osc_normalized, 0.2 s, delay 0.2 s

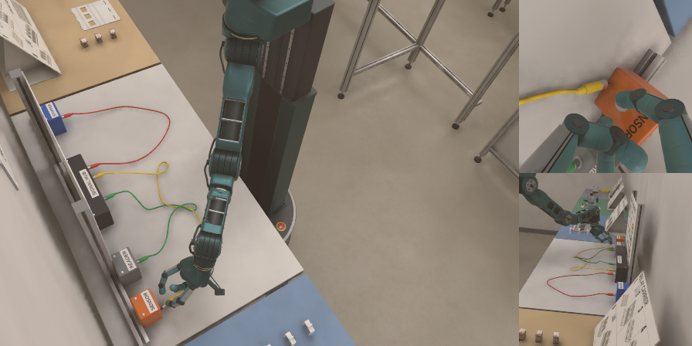R 607 339 903, 73 -11 -67, 66 -9 74, 31, tips 0 28 102, 18 11 152, -19 11 152. Base. Camera 801 755 2256, -42 -35 -84, -75 65 10

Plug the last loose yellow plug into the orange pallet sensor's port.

[0.005, 0.001, -0.038, 0.008, -0.011, 0.139, 0.57, 0.000, -0.001, 0.007, 0.000, 0.000, 0.000, 0.000, 0.000, 0.000, 0.000, 0.000, 0.000]
